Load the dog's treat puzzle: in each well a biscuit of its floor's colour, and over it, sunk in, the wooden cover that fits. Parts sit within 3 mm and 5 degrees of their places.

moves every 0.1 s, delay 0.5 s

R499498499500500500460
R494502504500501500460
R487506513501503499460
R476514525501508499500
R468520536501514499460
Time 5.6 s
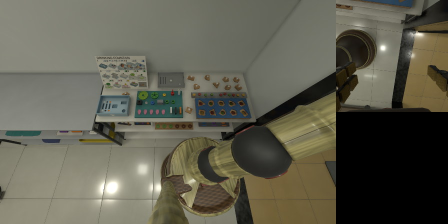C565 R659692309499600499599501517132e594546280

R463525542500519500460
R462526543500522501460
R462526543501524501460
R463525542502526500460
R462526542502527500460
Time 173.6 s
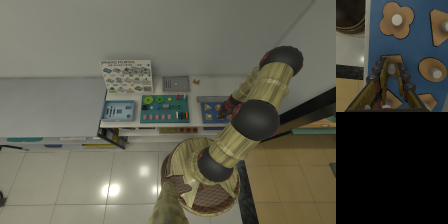C565 R607753355500600500483500599015e592583331

hold
R500486498500500499508
R499474499
R496471508501502500500
R491480517500504501500
R485491535500506500500
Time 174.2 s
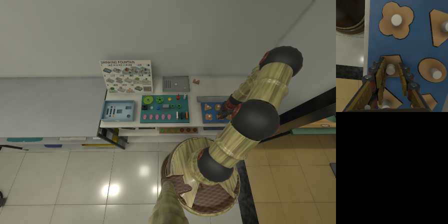C565 R607753355500600500483500599025e592583331

R479498551500508500500
R475501560500511500500
R474501561500512501500
R474500560501513501500
R474500559501514500500
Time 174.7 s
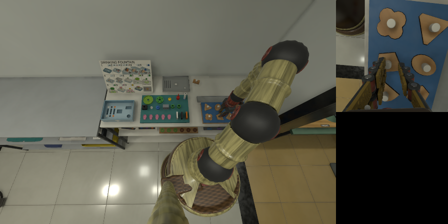C565 R605744361500600500487500599029e586576331

R474500560501514500500
R474500560501514500500
R475501561501514501500
R475501560501514501500
R475501560502514501500
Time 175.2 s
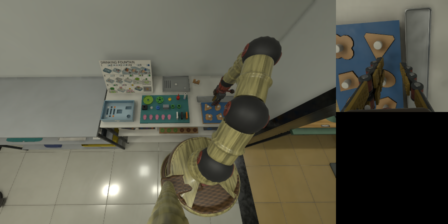C565 R594745389500600499507501600033e575585343

R474500560502513500500
R474500560501512500500
R475501557501510500500
R480503546502507500500
R486504532502505500500
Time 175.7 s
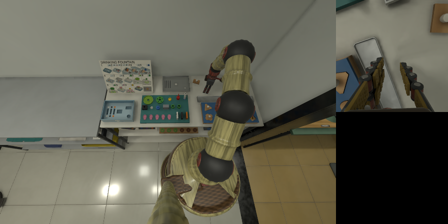C565 R581747420500600498531501595033e565599355

R493502516
hold
hold
hold
hold
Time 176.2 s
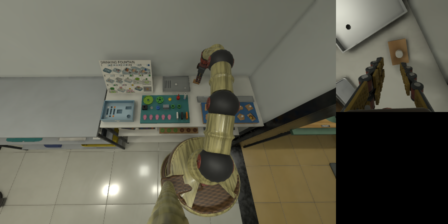C565 R570749447500600499547501588033e558618363

hold
R499499499
R498499499
hold
hold
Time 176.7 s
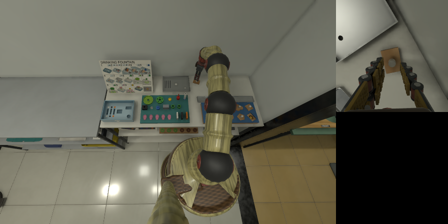C565 R569749451500600500549500587033e558620364

hold
R501512497
R502525496
R502529495
R501518499
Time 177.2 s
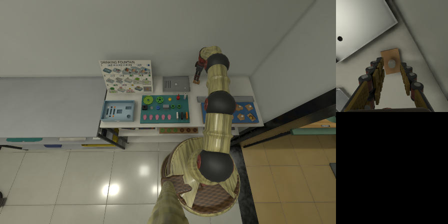C565 R569750451500600500549500587033e558620363

R500507499
R499501497
hold
R499499498500500500476
hold
hold
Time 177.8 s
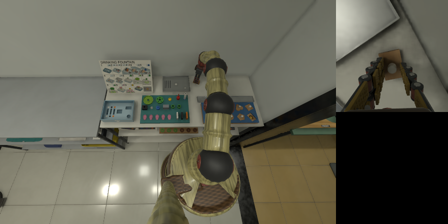C565 R569760450500600500549500587033e558629364

hold
hold
hold
R499498498
hold
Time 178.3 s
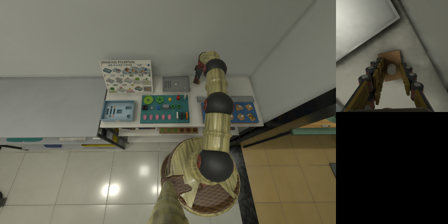C565 R569760450500600500549500587032e558629365

hold
hold
hold
hold
hold
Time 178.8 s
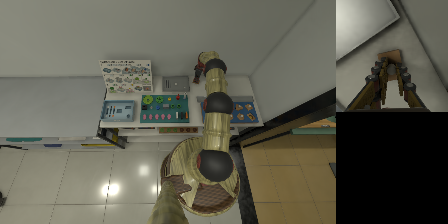C565 R569760450500600500549500587016e558629364

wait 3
R503486494500501500500
R508475489500502500500
R521468480501504500500
R532473469500505500500
R541480461499506500500
R545487458499507500500
R547493457499509500500
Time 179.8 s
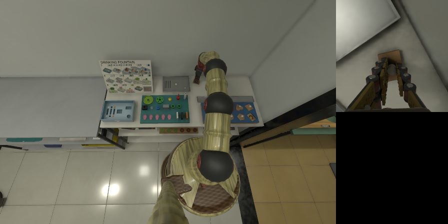C566 R570758448500600500549500587015e559623363

R546494457499509500500
R546493457499509500500
R546493456499509499500
R546494456499510499500
R546494457500510499500
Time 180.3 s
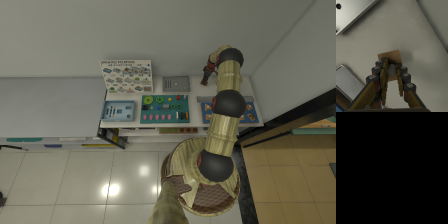C565 R586748435500600501557499582015e568607358

R547494457500511500500
R547494456499511500500
R546494457499510499500
R546494457499510499500
R545494457500510499500
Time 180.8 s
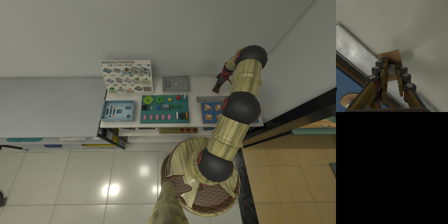C565 R612746412500600500571500571015e585596346

R546494456500510500500
R546493456500509499500
R547494456499509499500
R546494457499509499500
R546495458499508500500
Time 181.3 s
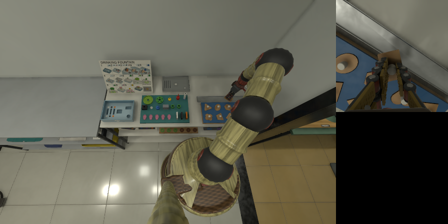C565 R635744391500600500583500556015e600591335

R544498459500507500500
R541503461500507499500
R530511471499505499500
R517516483499503499500
R506512493
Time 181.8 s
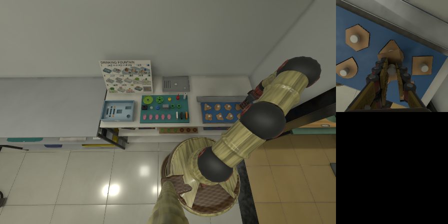C565 R658742370500600500591500542015e613589322

hold
hold
hold
hold
R499503500
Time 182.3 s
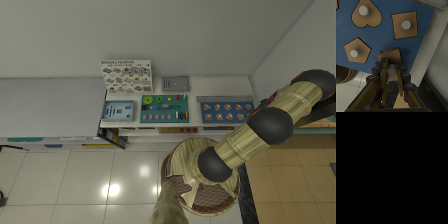C565 R674747356499600500594501534015e621595317

R498507501
R498509500500501500500
R499507500
R499505499
R499504499
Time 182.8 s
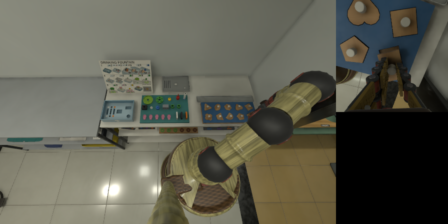C565 R674747356500600500594500534015e622595316

R499504499
R499504498501500500510
R499503498
R499500498500500500500
hold
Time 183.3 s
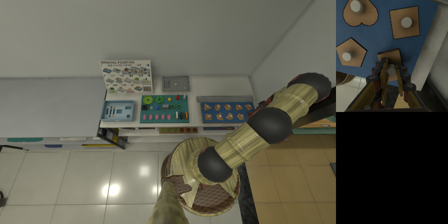C565 R673752356500600500594500533015e622599317

hold
hold
hold
hold
R498487498500500500520
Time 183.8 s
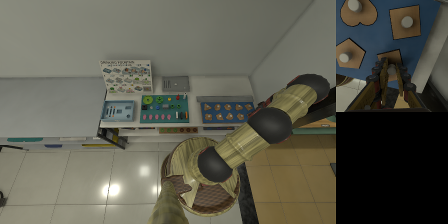C565 R674754356500600500594500534017e623600317

R498473498
R498455498
R494445496
R490443492
R486449489
R483465486
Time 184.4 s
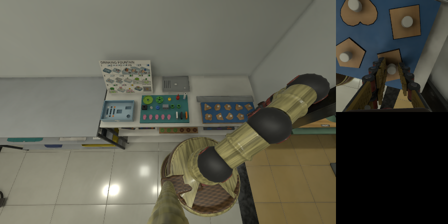C565 R673751355500600500594500534025e621596316

R483480486
R488493490
hold
hold
hold
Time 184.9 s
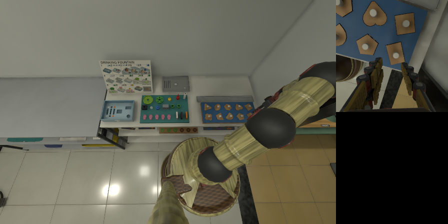C565 R670729353501600500594499534042e615579311

hold
hold
hold
hold
R499498499
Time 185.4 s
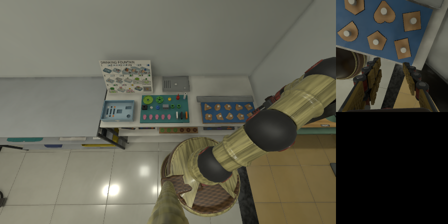C565 R666724350500600500594500534045e612574309

hold
hold
hold
hold
hold
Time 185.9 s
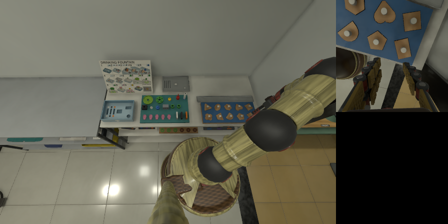C565 R666724350500600500594500534045e612573309

hold
hold
hold
hold
hold
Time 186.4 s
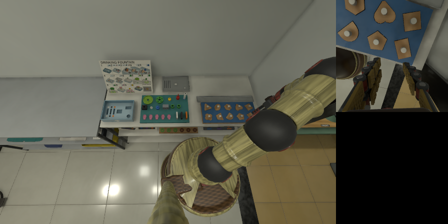C565 R666724350500600500594500534045e612573309

done
